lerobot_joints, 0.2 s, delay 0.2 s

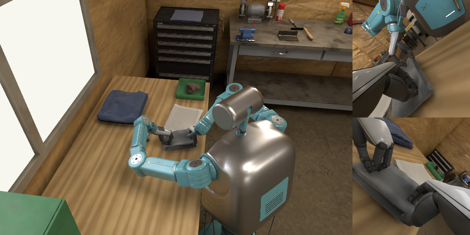R joints 107 11 -106 118 60 -99 132, 450 -34 856, -1 0 -100, 91 -41 -1, 37, tips 15 21 125, 21 73 126, 4 73 125. L joints 79 29 -65 72 112 -82 -75, 528 97 848, -7 -16 -98, 36 92 -18, 0, tips 15 -41 124, 21 -53 126, 4 -53 125. Torso joints 211. Base. Camera -405 724 1979, 62 -46 -64, -59 -81 1
{"right_j1.pos": 107.2, "right_j2.pos": 11.1, "right_j3.pos": -105.7, "right_j4.pos": 117.7, "right_j5.pos": 60.0, "right_j6.pos": -99.4, "right_j7.pos": 132.1, "right_grip.pos": 39, "right_thumb_x.pos": 15.3, "right_thumb_y.pos": 20.8, "right_thumb_z.pos": 124.5, "right_index_x.pos": 20.9, "right_index_y.pos": 72.7, "right_index_z.pos": 125.6, "right_middle_x.pos": 4.4, "right_middle_y.pos": 72.9, "right_middle_z.pos": 125.2, "left_j1.pos": 78.8, "left_j2.pos": 29.5, "left_j3.pos": -65.4, "left_j4.pos": 72.0, "left_j5.pos": 112.1, "left_j6.pos": -81.9, "left_j7.pos": -75.4, "left_grip.pos": 0, "left_thumb_x.pos": 15.5, "left_thumb_y.pos": -40.9, "left_thumb_z.pos": 123.6, "left_index_x.pos": 21.1, "left_index_y.pos": -53.3, "left_index_z.pos": 125.6, "left_middle_x.pos": 3.8, "left_middle_y.pos": -53.4, "left_middle_z.pos": 125.5, "t1.pos": 211.1, "forward.pos": 0.0, "left.pos": 0.0, "turn_left.pos": 0.0}

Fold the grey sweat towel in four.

{"right_j1.pos": 107.2, "right_j2.pos": 11.0, "right_j3.pos": -105.7, "right_j4.pos": 117.6, "right_j5.pos": 60.0, "right_j6.pos": -99.4, "right_j7.pos": 132.0, "right_grip.pos": 9, "right_thumb_x.pos": 17.2, "right_thumb_y.pos": 44.1, "right_thumb_z.pos": 118.3, "right_index_x.pos": 20.4, "right_index_y.pos": 56.0, "right_index_z.pos": 121.6, "right_middle_x.pos": 4.4, "right_middle_y.pos": 64.1, "right_middle_z.pos": 123.0, "left_j1.pos": 78.7, "left_j2.pos": 29.4, "left_j3.pos": -65.5, "left_j4.pos": 71.9, "left_j5.pos": 112.1, "left_j6.pos": -81.9, "left_j7.pos": -75.5, "left_grip.pos": 0, "left_thumb_x.pos": 15.5, "left_thumb_y.pos": -39.9, "left_thumb_z.pos": 123.9, "left_index_x.pos": 21.1, "left_index_y.pos": -53.3, "left_index_z.pos": 125.3, "left_middle_x.pos": 3.8, "left_middle_y.pos": -53.1, "left_middle_z.pos": 125.4, "t1.pos": 211.0, "forward.pos": 0.0, "left.pos": 0.0, "turn_left.pos": 0.0}
